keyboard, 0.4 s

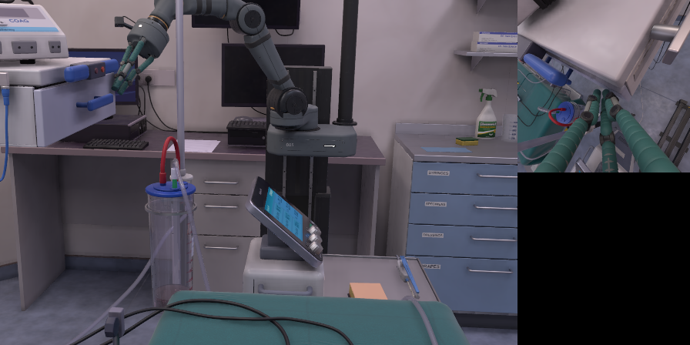R -368 162 1593, -40 73 -55, -87 -12 47, 12. Base. Camera 728, 0 24 97, 100 -2 0

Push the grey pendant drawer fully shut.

> d66 r17 w35 z37
